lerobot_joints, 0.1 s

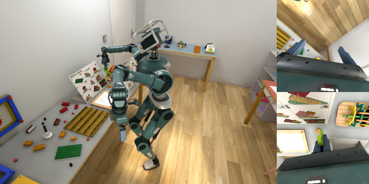R joints 76 92 -75 98 -89 90 29, 361 -525 196, 1 1 -100, -39 -92 -1, 5. L joints 113 1 85 79 68 99 97, 390 546 363, 0 0 -100, 0 100 0, 110. Torso joints 389. Base. Camera 470 1082 932, -24 -80 -55, -96 27 3
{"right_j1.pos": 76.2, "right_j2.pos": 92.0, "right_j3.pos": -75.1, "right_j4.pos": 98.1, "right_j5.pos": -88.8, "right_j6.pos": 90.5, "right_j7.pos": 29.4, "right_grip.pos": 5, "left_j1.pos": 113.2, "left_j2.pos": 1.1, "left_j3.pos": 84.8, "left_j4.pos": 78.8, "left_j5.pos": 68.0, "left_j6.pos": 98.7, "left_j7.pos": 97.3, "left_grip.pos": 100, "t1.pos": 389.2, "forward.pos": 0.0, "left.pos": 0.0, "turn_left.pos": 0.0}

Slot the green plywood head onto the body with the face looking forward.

{"right_j1.pos": 75.7, "right_j2.pos": 93.8, "right_j3.pos": -73.8, "right_j4.pos": 89.9, "right_j5.pos": -88.9, "right_j6.pos": 91.2, "right_j7.pos": 27.5, "right_grip.pos": 0, "left_j1.pos": 113.1, "left_j2.pos": 1.1, "left_j3.pos": 84.8, "left_j4.pos": 78.8, "left_j5.pos": 68.0, "left_j6.pos": 98.7, "left_j7.pos": 97.3, "left_grip.pos": 100, "t1.pos": 389.2, "forward.pos": -0.1, "left.pos": -0.2, "turn_left.pos": 0.0}
